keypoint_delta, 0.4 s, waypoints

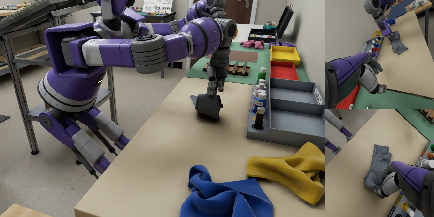R 169 371 852, -20 75 -62, 24 66 72, 5, tips 15 36 125, 24 56 126, 6 55 125, -10 40 65. L 258 302 1211, 0 100 0, -27 0 96, 42, tips 15 -18 124, 24 -75 125, 6 -76 125, -10 -40 66. Base. Camera 455, 0 45 89, 100 0 0

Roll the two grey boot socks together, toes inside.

R500501504501498499498493492t500502499i500498499m500498499r500500500 L500500500499500504501500496t500501500m500500500r500500500
